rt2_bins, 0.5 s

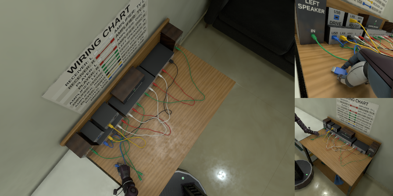R 394 -408 13, 47 -23 -85, -16 -97 17, 4, tips 13 33 104, 12 62 108, 5 37 57, -8 35 51, -18 34 46. Base. Camera 187 -525 1240, -3 -24 -97, -99 14 0

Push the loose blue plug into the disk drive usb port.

0 128 127 128 149 124 127 240 128 128 128 128 129 128 128 128 128 128 128 128 128 128 128 128 128 128
